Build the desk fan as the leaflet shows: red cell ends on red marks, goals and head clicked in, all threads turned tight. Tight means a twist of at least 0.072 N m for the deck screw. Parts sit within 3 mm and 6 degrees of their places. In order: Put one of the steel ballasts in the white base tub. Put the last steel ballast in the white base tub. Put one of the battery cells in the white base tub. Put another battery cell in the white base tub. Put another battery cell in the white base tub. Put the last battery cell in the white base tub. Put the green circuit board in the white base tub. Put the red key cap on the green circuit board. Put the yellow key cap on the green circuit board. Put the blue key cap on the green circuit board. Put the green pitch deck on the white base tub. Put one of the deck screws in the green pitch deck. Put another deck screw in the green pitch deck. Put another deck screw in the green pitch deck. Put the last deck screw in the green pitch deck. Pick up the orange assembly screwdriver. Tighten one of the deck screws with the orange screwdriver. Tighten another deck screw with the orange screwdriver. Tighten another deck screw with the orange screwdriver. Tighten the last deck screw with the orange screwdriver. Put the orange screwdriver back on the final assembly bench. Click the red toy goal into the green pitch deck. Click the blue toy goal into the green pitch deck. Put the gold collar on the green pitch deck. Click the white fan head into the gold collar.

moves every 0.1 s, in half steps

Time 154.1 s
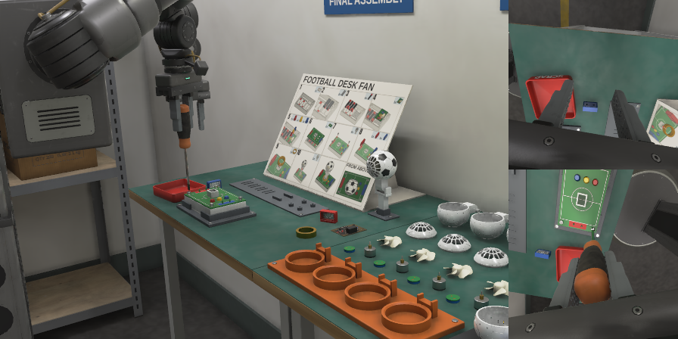C515 R455567614499600500453499412029e490472569 L453580675500600500593500537048e415488716

R500498498500376498500
R500500500500376500500
R500500500500374500500
R500500500500374500500
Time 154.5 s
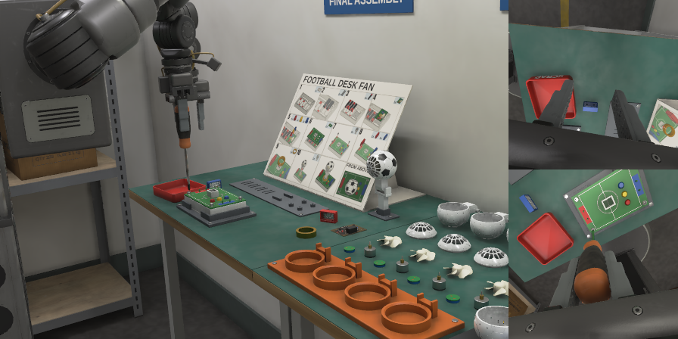C515 R455567614500600500537499407029e487469569 L453580675500600500593500537048e415488716

R500498500500374500500e482476500
R500498500500374500500
R500498500500374500500
R500500498500374500500
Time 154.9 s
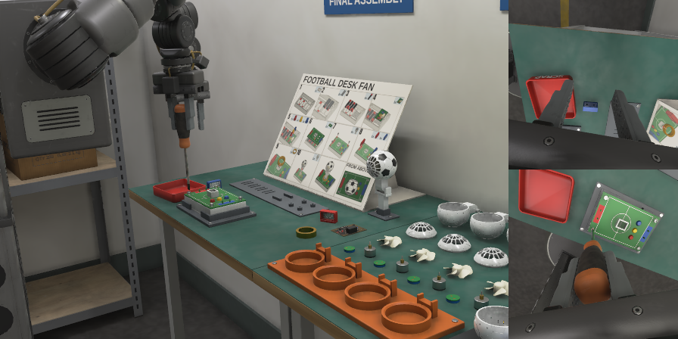C515 R455567614501600500595499469029e484465569 L453580675500600500593500537048e415488716

R500500500500376500500e482478500
R500500500502376500500
R500498500500374500500
R500498500500376500500
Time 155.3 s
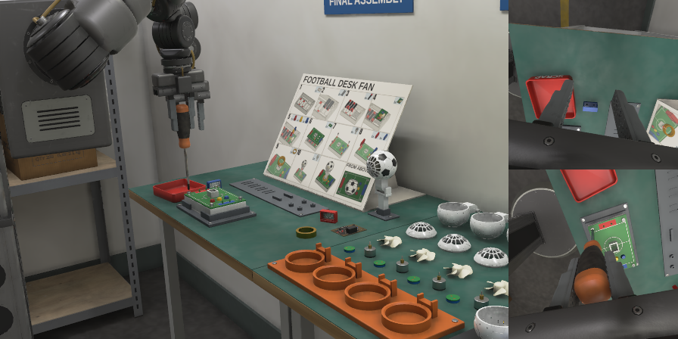C515 R455567614501600500585499552029e481461569 L453580675500600500593500537048e415488716

R500500500500374500500e482480500
R500500500500374500500
R500500498500382500500
R498508498500422500500
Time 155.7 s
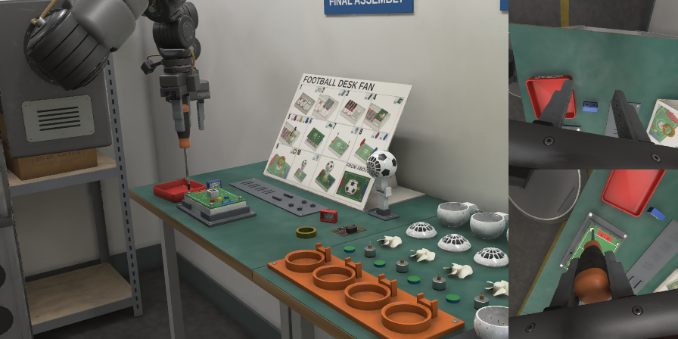C515 R456567614500600501520499598029e478458569 L453580675500600500593500537048e415488716

R500516498500476500500
R500514500500542500500
R502504500500592500500
R500504500500620500500e514516502
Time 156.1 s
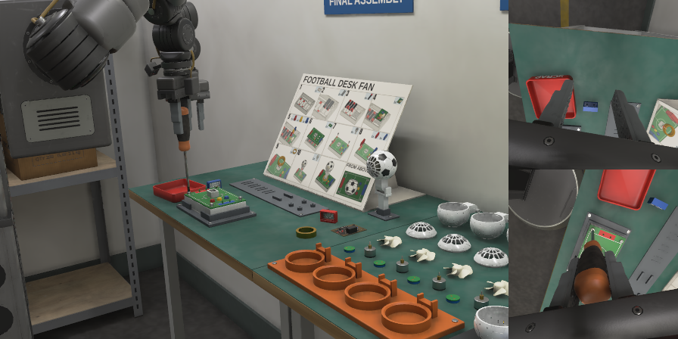C515 R455568614500600500552499586029e479460570 L453580675500600500593500537048e415488716

R502504500502628500500
R502504500502626500500
R500504500500628500500
R502504500500628500500e514520502
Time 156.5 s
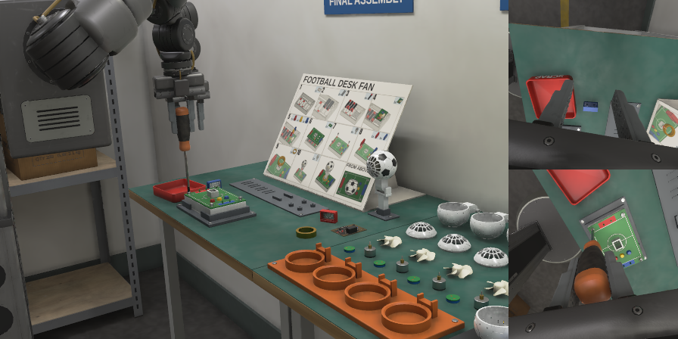C515 R455568614501600500599499516029e482463570 L453580675500600500593500537048e415488716

R500504500500628500500
R500504500500628500500
R500504500500628500500
R502504500500628500500e516522502
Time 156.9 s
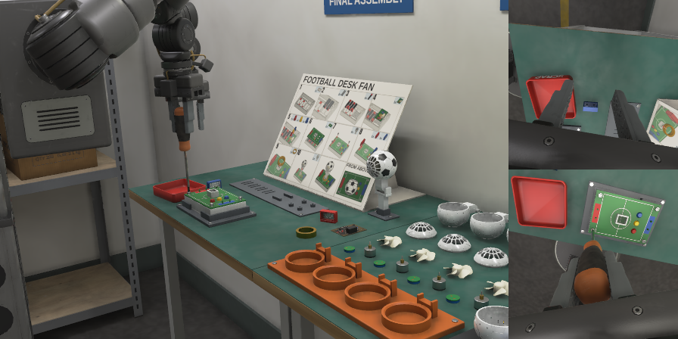C515 R455568614500600499576499435029e485467570 L453580675500600500593500537048e415488716

R502504500500628500500
R500504500500628500500
R500504500500628500500
R500504500502628500500e514522500
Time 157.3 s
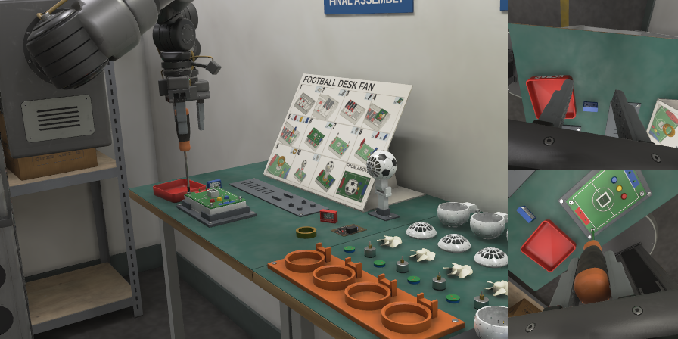C515 R455568614500600499499499400029e488472570 L453580675500600500593500537048e415488716

R502504500502630500500
R500504500500628500500
R502504500500626500500e510518499
R500504500500628500500e504508499
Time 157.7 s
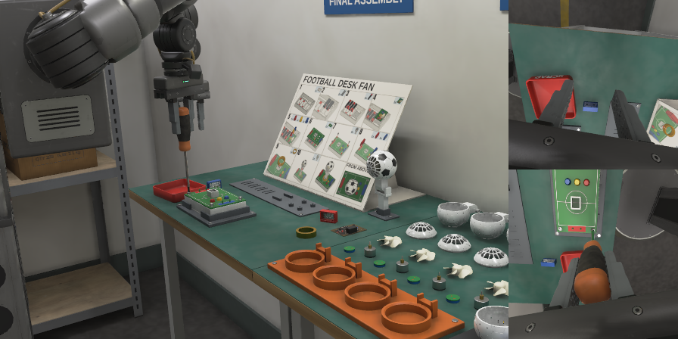C515 R455569614499600499423499436029e491475570 L453580675500600500593500537048e415488716

R502504500502628500500
R500504500500626500500
R502504500500620500500e512522502
R502504500500580500500
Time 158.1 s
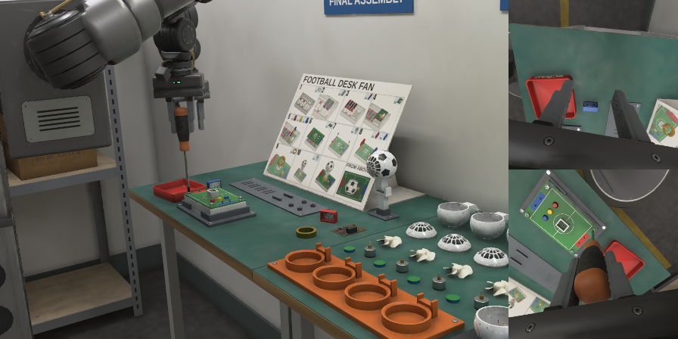C515 R455569614499600500401499513029e492478570 L453580675500600500593500537048e415488716

hold
hold
hold
R500496500500502500500
R500488500500496500500
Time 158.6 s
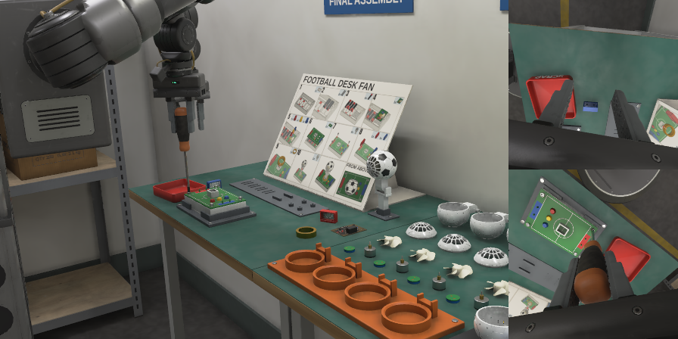C515 R455568614499600500402499520029e493478569 L453580675500600500593500537048e415488716

R500488500500454500500
R500494500500406500500e490478497
R500498498500380500500
R500498498500376500500
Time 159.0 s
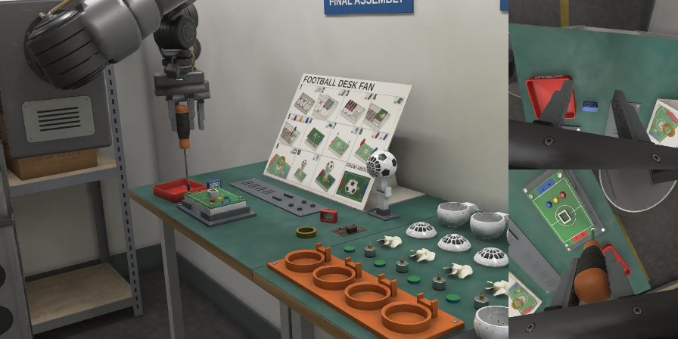C515 R455567614499600500405499469029e491475569 L453580675500600500593500537048e415488716

R500498500500374500500
R500500500500374500500e486476500
R502500500502376498500
R500500498502374500500
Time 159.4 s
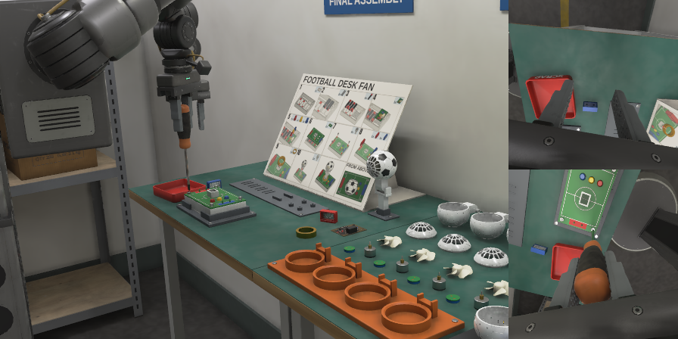C515 R455567614500600500463499407029e488471569 L453580675500600500593500537048e415488716

R500500498500374500500
R500498500500374500500e482476502
R500498500500374498500
R498498500500376498500
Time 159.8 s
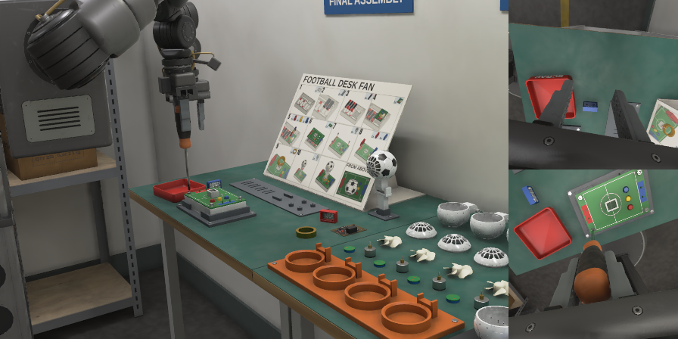C515 R456567614500600500547499412029e486466569 L453580675500600500593500537048e415488716

R498500500500376500500
R500500500500374500500e484480500
R502500500500374500500
R502498500500376500500
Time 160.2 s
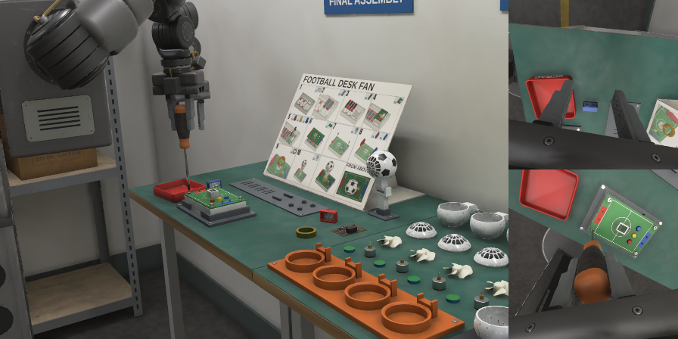C515 R455567614501600500595499468029e482463569 L453580675500600500593500537048e415488716

R500498500500374500500e482480498
R500500500500374500500
R498500500500374500500
R498500498500374500500
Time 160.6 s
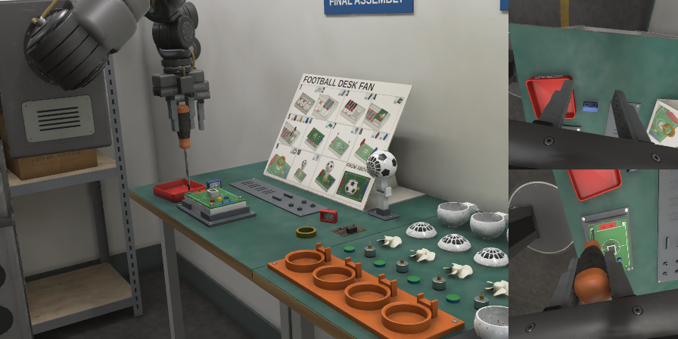C515 R455567614501600501579499561029e479459569 L453580675500600500593500537048e415488716

R500498498500374500500e480480499
R500500500500382500500
R500508500500424500500
R500514500500476500500e513520506
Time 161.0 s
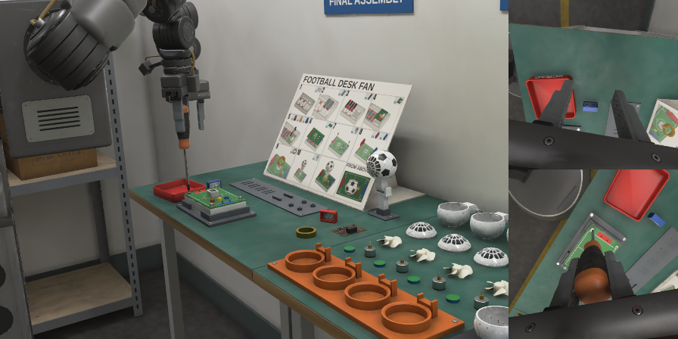C515 R455568614500600501516499599029e476456569 L453580675500600500593500537048e415488716

R500512500500542500500e528532504
R502506500500592500500e528528502
R502506500502620500500
R502506500502626500500
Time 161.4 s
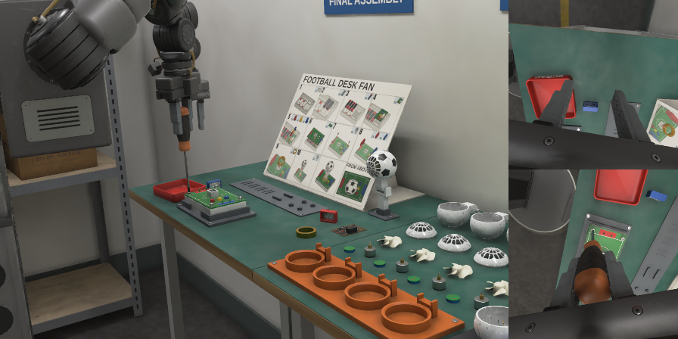C515 R455569614500600500561499579029e481461570 L453580675500600500593500537048e415488717

R500506500500628500500
R500506500500626500500e514520502
R500506500500628500500
R500504500502628500500
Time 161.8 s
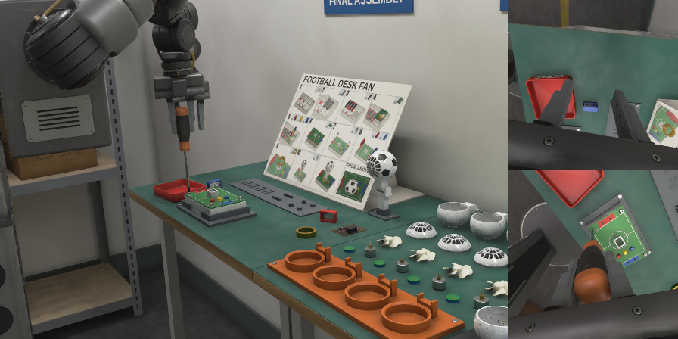C515 R455569614501600500600499505029e484465570 L453580675500600500593500537048e415488716

R500506500502626500500
R502506500502628500500e516522500
R502506500500628500500
R502504500500628500500
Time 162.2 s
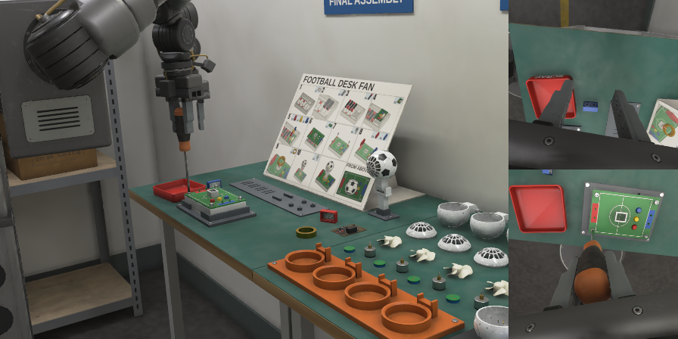C515 R455569614501600500569499427029e487469570 L453580675500600500593500537048e415488716

R500506500500628500500
R502506500502628500500e514522500
R500506500502626500500
R500506500500628500500
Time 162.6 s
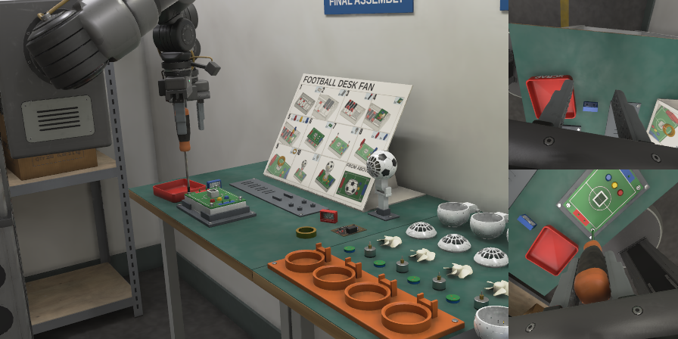C515 R455569614500600499488499401029e490473570 L453580675500600500593500537048e415488716

R500506500500628500500e508514501
R502506500500628500500
R502506500502628500500
R502506500502628500500e512522500
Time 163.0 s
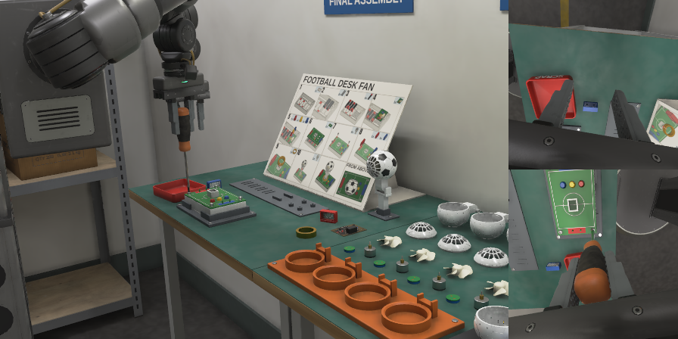C515 R455569614500600500417499445029e491476570 L453580675500600500593500537048e415488716

R502506500502628500500
R502504500500618500500
R502496500500578500500
R502488500500528500500
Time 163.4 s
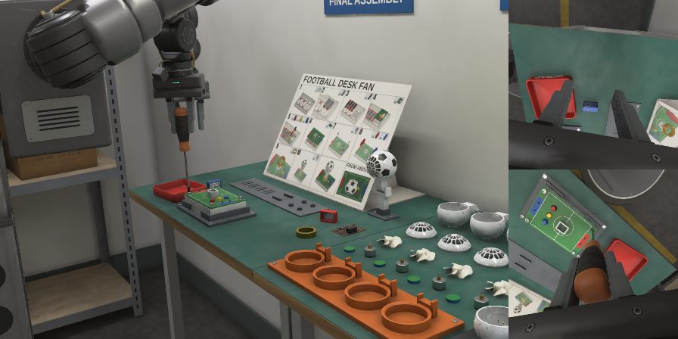C515 R455569614499600500401499517029e493480570 L453580675500600500593500537048e415488716

R500488500500460500500
R498494498500408500500e490476497
R498498498500382500500
R500498500500376500500
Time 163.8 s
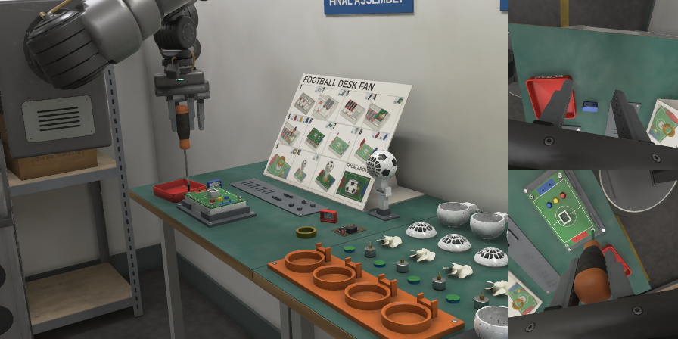C515 R455567614499600500405499469029e492476569 L453580675500600500593500537048e415488716

R500500500500374500500
R502500500500374500500
R500500500500376500500
R500498500500376498500
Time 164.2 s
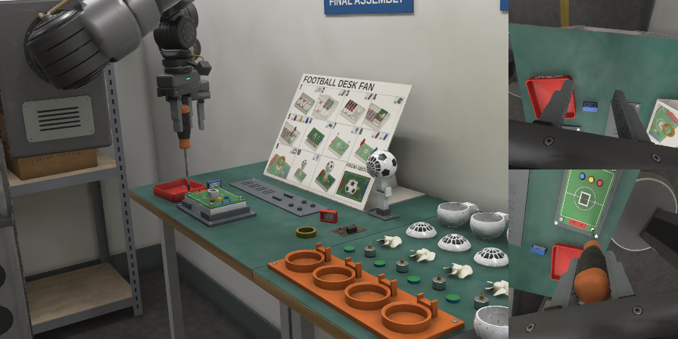C515 R455567614499600499463499407029e490473569 L453580675500600500593500537048e415488716

R500498500502374498500
R500500500500374500500
R500500498500376500500
R500500498500374500500
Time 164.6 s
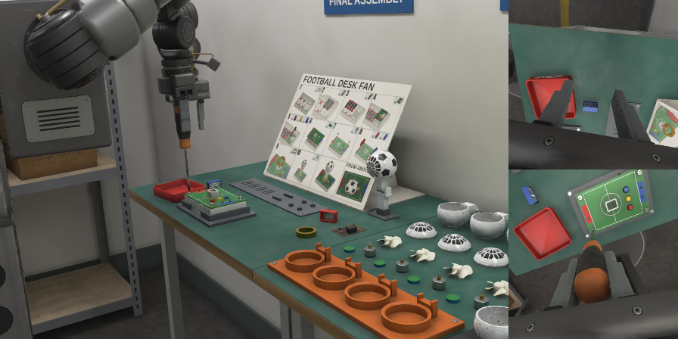C515 R456567614501600499547499412029e488470569 L453580675500600500593500537048e415488716

R500498500500376500500e486478498
R500498500500376500500
R500498500500374500500
R500500500500374500500e484478500
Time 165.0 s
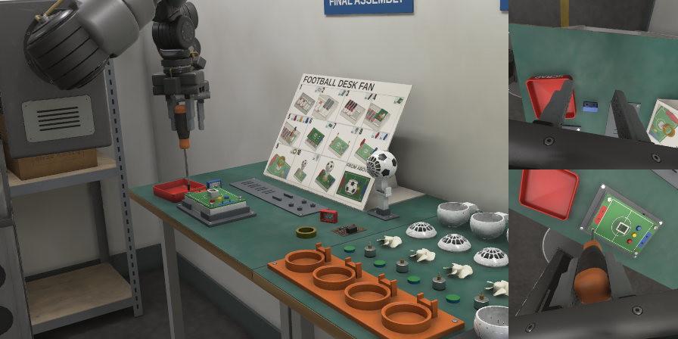C515 R455567614501600500598499479029e485466569 L453580675500600500593500537048e415488716

R500500500500374500500
R500500500500376500500
R500500500500376500500
R500498500500376500500
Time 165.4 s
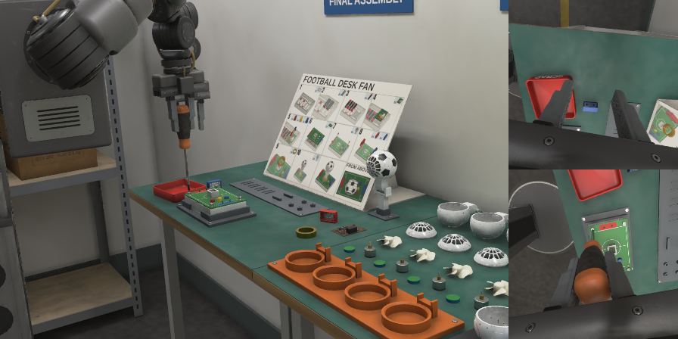C515 R455567614501600500585499552029e482462569 L453580675500600500593500537048e415488716

R500498498500374500500e480478497
R498498498500382500500
R498500500500424500500
R498500500500468500500
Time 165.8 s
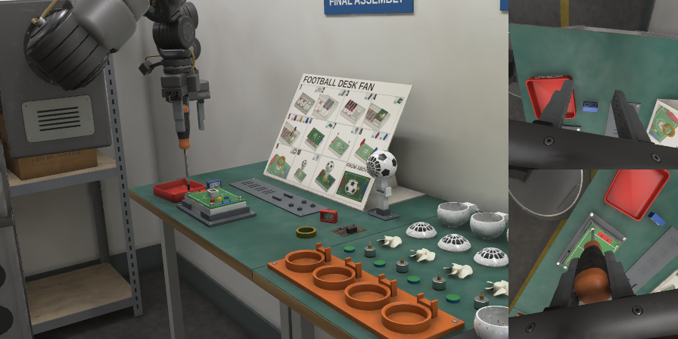C515 R455567614500600501516499599029e479459569 L453580675500600500593500537048e415488716

hold
hold
hold
R500506500
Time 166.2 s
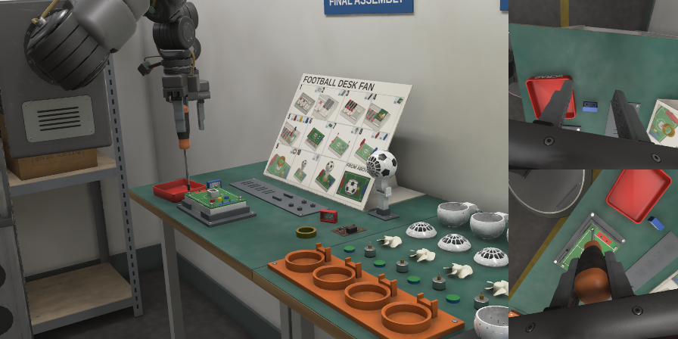C515 R455567614500600501514499599029e479459569 L453580675500600500593500537048e415488716

R502514500500510500500
R502514500500548500500
R502506500502592500500
R500504498502618500500e514518502
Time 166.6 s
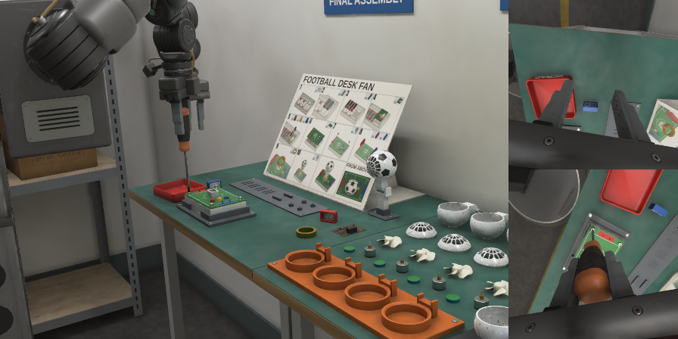C515 R455569614500600501543499590029e481461570 L453580675500600500593500537048e415488716

R502504498502624500500
R502504500500624500500
R502504500500628500500
R500504500500628500500e512520504
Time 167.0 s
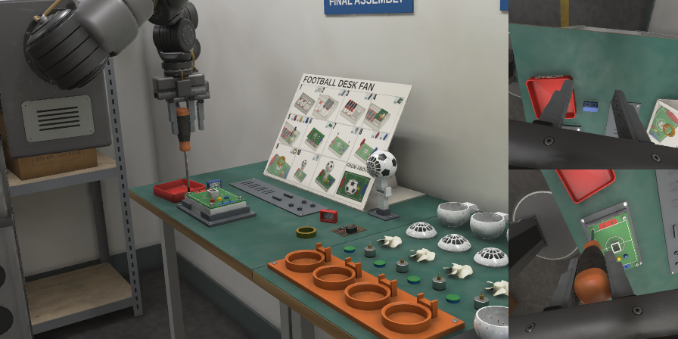C515 R455569614500600500596500526029e484465569 L453580675500600500593500537048e415488716

R500504500500626500500
R500504500500628500500
R502504500500626500500
R502504500500628500500e514522502
